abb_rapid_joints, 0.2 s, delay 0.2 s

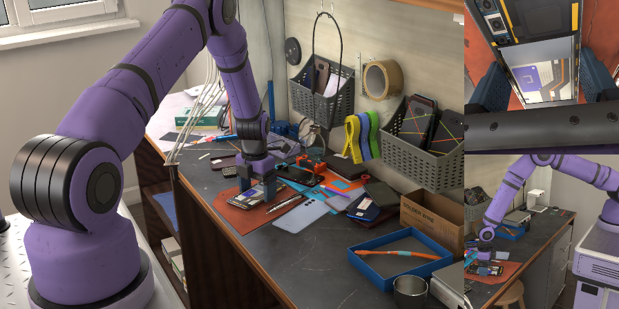R joints -40 65 4 87 -8 29 26, 728 387 19, 0 0 -100, 38 -92 0, 78. Camera 179 -845 746, 33 85 -42, 91 -40 -9
MoveAbsJ [-39.6,64.8,4.5,86.7,-8.4,28.7,26.5], vmax, fine, tool0;
g_MoveTo 77.8;

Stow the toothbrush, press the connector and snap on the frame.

MoveAbsJ [-39.6,65.1,4.4,86.6,-8.4,28.6,26.4], vmax, fine, tool0;
g_MoveTo 91.8;
